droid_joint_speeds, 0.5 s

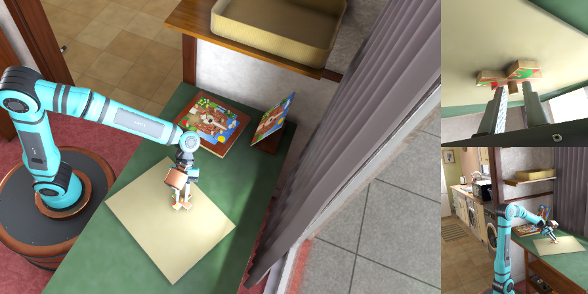R joints -8 5 116 -52 73 117, 662 -84 35, 6 -76 -65, 100 8 0, 22. Camera 783 -594 1239, 0 54 -84, 99 13 8

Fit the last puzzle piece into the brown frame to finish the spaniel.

[0.00, -0.01, -0.01, 0.00, 0.01, -0.03, 1.00]
